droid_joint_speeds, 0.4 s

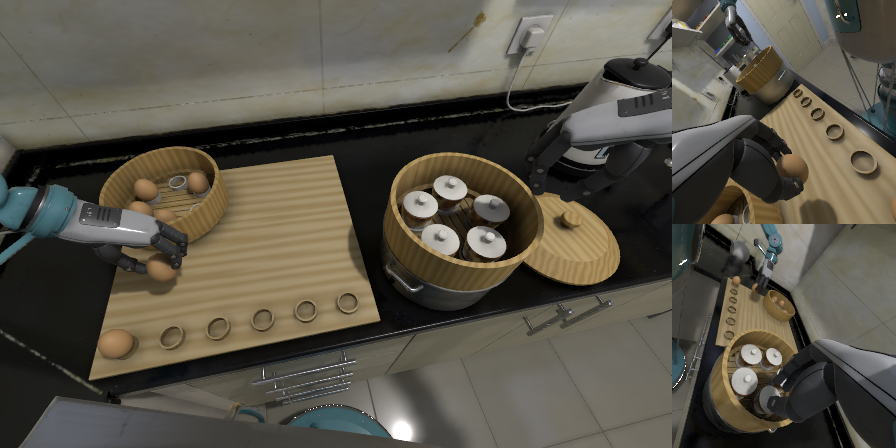R joints 119 71 -103 115 116 -60 -30, 438 -243 250, 1 0 -100, 36 93 0, 18, tips 15 30 124, 21 64 125, 4 63 125. L joints 58 95 -69 128 108 -44 -47, 339 313 113, 0 0 -100, -39 92 0, 33, tips 15 -23 124, 21 -70 126, 4 -71 125. Torso joints 288. Base. Head 6 54. Camera 148 8 533, 58 6 -81, 11 -99 0

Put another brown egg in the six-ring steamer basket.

[0.00, 0.00, 0.00, 0.00, 0.00, 0.00, 0.00, 0.81, 0.000, 0.000, 0.000, 0.000, 0.000, 0.000, 0.000, 0.000, 0.000, 0.08, -0.16, 0.18, -0.13, -0.46, -0.01, 1.00, 0.81, 0.000, 0.000, 0.000, 0.000, 0.000, 0.000, 0.000, 0.000, 0.000, 0.000, 0.000, 0.000, 0.000, 0.00, 0.00]
